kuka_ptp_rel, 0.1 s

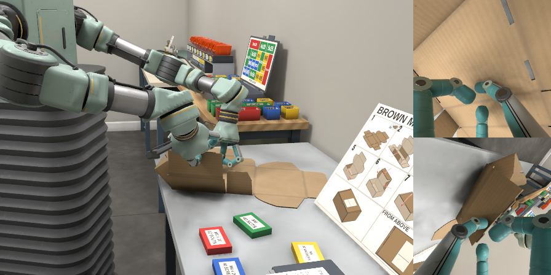R joints 78 49 -96 85 145 -56 -63, 539 -159 129, 6 74 -67, -5 67 74, 11, tips 0 2 145, 17 10 108, -16 10 108. L joints 64 15 -73 58 109 -96 -22, 568 65 10, -12 -26 -96, -3 97 -25, 13, tips 0 -6 142, 17 -10 109, -16 -9 108. Torso joints 363. Base. Camera 703 -1127 478, -14 95 -29, 99 15 2

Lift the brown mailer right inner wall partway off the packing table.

R: PTP_REL {A1 0.55, A2 -1.63, A3 -0.45, A4 0.81, A5 -1.77, A6 1.77, A7 2.10}
R: GRIP(10.4)
R: SET_thumb({thumb_x 0.0, thumb_y -1.1, thumb_z 0.7})
L: GRIP(33.3)
